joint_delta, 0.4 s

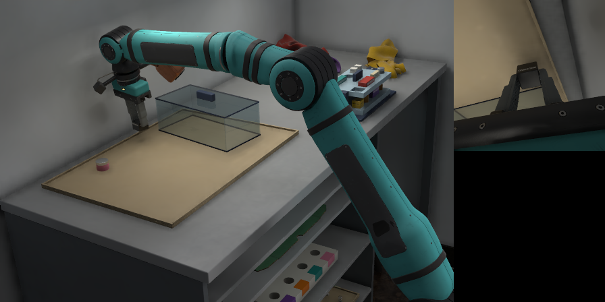R joints 7 30 64 -9 88 101, 934 -133 69, -4 -14 -99, 95 -30 0, 32. Base. Camera -153 1224 735, 47 -78 -41, -87 -49 -6

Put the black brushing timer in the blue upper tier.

R540447486499558433494
